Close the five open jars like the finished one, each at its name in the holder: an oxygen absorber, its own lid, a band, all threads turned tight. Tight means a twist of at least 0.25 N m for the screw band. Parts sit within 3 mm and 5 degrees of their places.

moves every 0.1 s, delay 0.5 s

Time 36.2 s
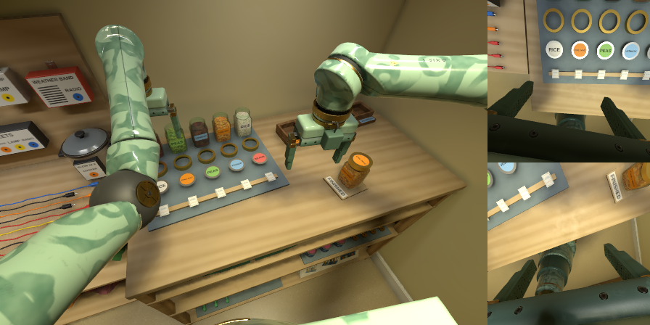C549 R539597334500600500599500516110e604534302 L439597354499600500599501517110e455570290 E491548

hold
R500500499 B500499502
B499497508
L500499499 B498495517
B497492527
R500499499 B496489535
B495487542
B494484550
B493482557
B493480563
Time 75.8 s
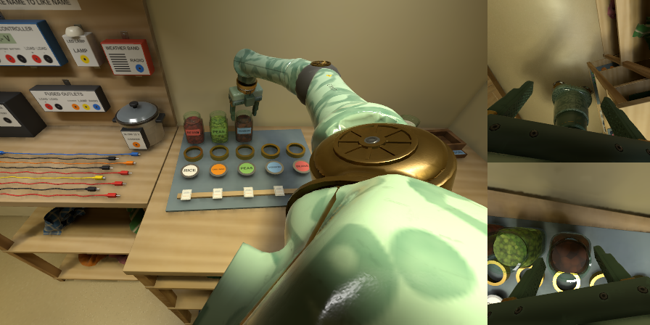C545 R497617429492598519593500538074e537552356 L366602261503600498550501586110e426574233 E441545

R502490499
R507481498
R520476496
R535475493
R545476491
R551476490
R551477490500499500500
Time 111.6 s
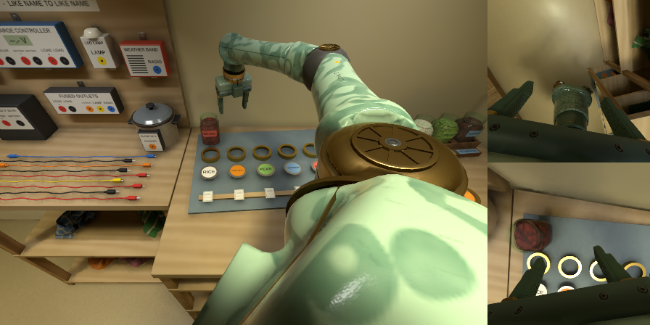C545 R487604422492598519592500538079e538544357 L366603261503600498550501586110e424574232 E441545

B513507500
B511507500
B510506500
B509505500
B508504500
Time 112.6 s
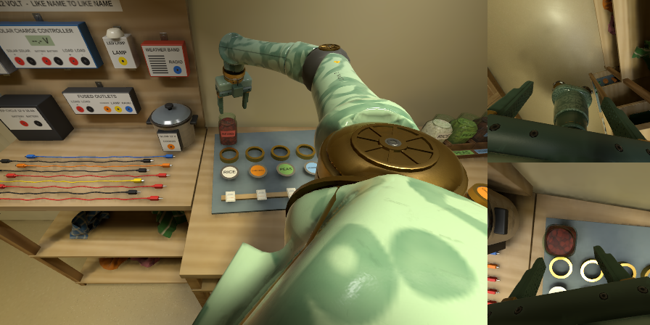C545 R487604422492598519592500538079e539544357 L366603261503600498550501586110e425574233 E441545

hold
hold
R498506500
R496514501
R496516501
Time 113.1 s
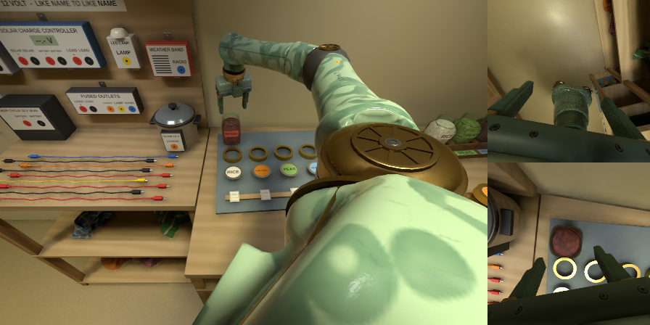C545 R487604422492598519592500538079e539544357 L366603261503600498550501586110e426574233 E441545

R497514501501500500500
R497513503
R497513505
R498513505
R498512504
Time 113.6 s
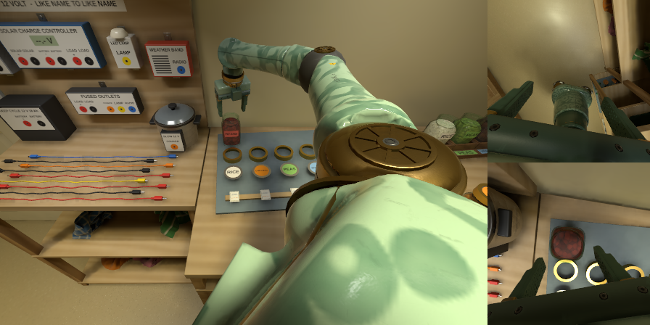C545 R486609422492598519592500538079e537546357 L366603261503600498550501586110e426574233 E441545

R499507503
hold
hold
R501499499500500500475
hold
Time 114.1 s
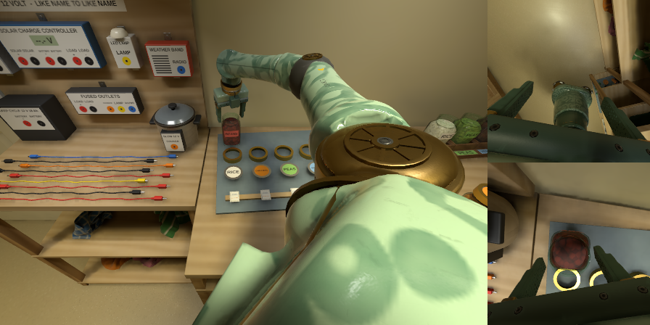C545 R484617424492598519592500538079e532549357 L366603261503600498550501586110e426574233 E441545

hold
hold
hold
hold
R500489499
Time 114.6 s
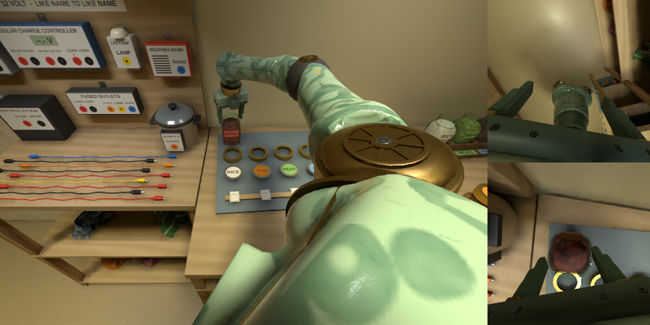C545 R484617425492598519592500538064e531549357 L366603261503600498550501586110e426574233 E441545

R500480497
R500477489
R502479479
R504484466
R505487456
R505488451500499500500
R505488449
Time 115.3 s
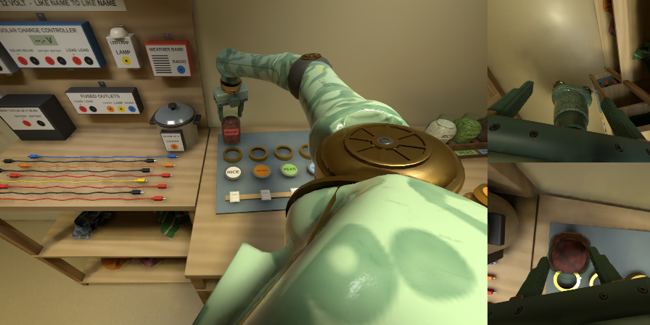C545 R484613423493598519592500538065e535547357 L366603260503600497550501586110e426574232 E441545

R504488449500499501500
R504489452
R504491461
R503493472
R501495485
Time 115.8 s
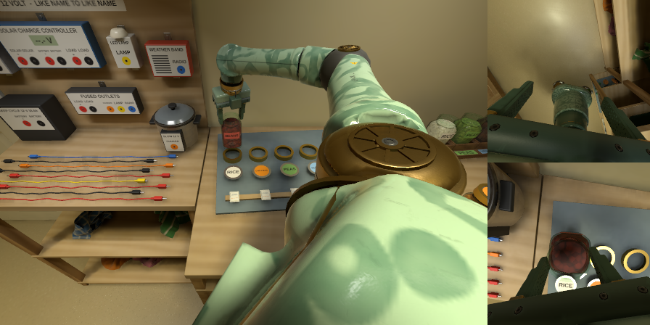C545 R486606403493598520592499539065e553543353 L366603261503600497550501586110e426574232 E441545

hold
hold
hold
hold
B499499500
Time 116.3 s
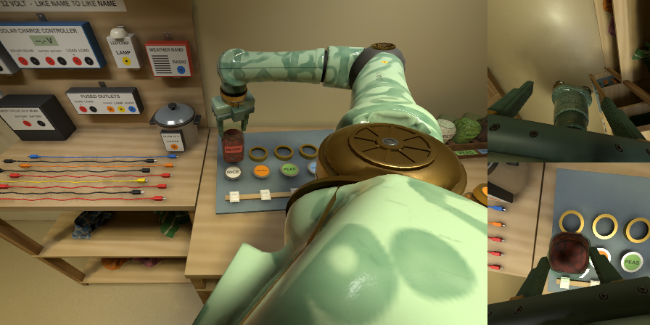C545 R488602383492598519592500540065e561542350 L366603261503600498550501586110e426574233 E441545

B496498500
B492496500
B489494500
B486492500
B483490500
B480489500
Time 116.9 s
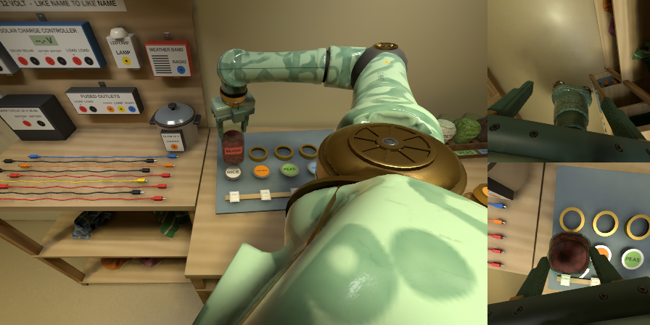C545 R488602383492598519592500540065e562542350 L366603261503600498550501586110e426574232 E441545

B478487500
B475485500
B472484501
B469483501
B466481500
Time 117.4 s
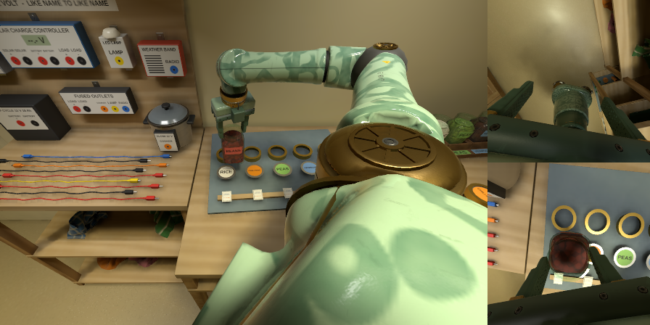C545 R488602383492598519592500540065e563542350 L366603261503600498550501586110e427574232 E441545

B464480500
B463479500
B461478500
B459477500
B458476501
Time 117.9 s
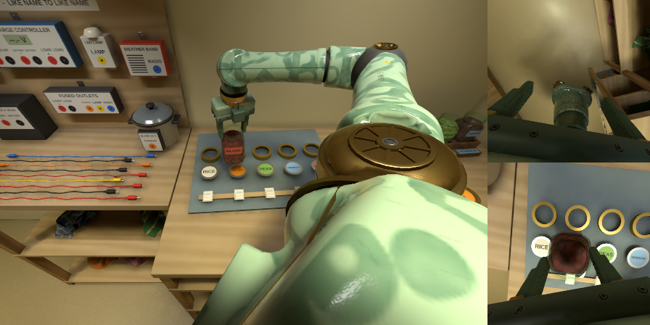C545 R488602383492598519592500540065e564542350 L366603261503600497550501586110e428574232 E441545

B456475501
B455474500
B454474500
B453473500
B452473501
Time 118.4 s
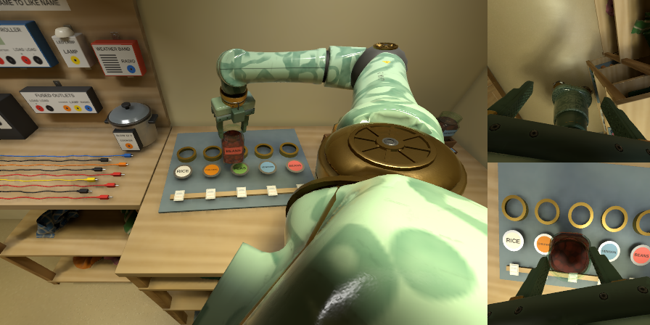C545 R488602383492598519592500540065e564542350 L366603261503600497550501586110e428574232 E441545

B452473500
B452473500
B452473500
B453473501
B453473501
